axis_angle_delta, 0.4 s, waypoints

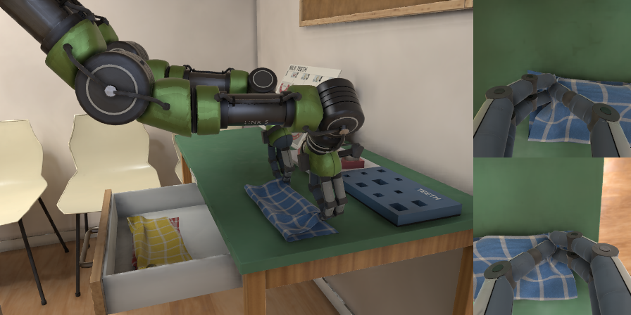R 683 -238 815, 14 0 -99, 2 -100 0, 0, tips 0 -6 142, 12 6 144, -12 6 144. L 684 -25 814, 14 0 -99, 2 -100 0, 0, tips 0 6 142, 12 -6 144, -12 -6 145. Base. Camera 333 -838 1147, 26 92 -30, 96 -28 -4

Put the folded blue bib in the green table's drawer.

right position: -0.1 -0.2 0.8; thumb: 0.0 1.4 -0.7; index: 0.0 -1.1 -0.5; middle: 0.0 -1.2 -0.5
left position: 0.0 0.2 0.8; rotation: 0.16 0.99 0.05 0.5; thumb: 0.0 -1.5 -0.8; index: 0.0 1.1 -0.5; middle: 0.0 1.2 -0.6
base: 0.0 0.0 0.0
